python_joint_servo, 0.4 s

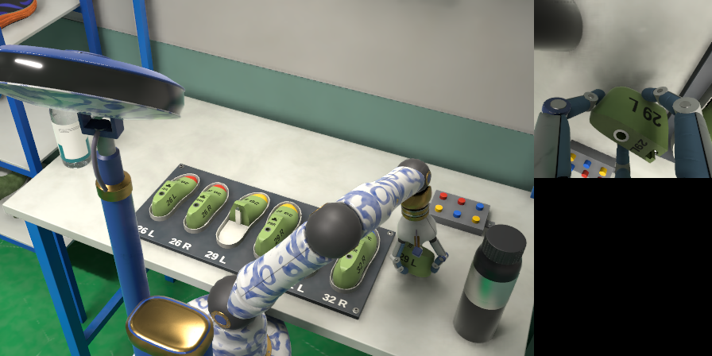R joints -85 -33 -105 105 -47 68 -80, 385 -319 57, -1 -22 -98, 24 95 -22, 60, tips 0 -37 146, 34 19 146, -34 19 146. Torso joints 505. Base. Camera -656 -405 1156, 69 32 -65, 42 -91 1
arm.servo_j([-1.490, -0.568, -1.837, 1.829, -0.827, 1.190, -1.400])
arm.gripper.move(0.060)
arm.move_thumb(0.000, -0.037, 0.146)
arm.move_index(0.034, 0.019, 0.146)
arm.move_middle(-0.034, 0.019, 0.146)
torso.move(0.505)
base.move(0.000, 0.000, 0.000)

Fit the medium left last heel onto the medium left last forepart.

arm.servo_j([-1.342, -0.319, -1.647, 1.852, -0.535, 1.289, -1.239])
arm.gripper.move(0.046)
arm.move_thumb(0.000, -0.023, 0.141)
arm.move_index(0.012, 0.008, 0.139)
arm.move_middle(-0.012, 0.007, 0.138)
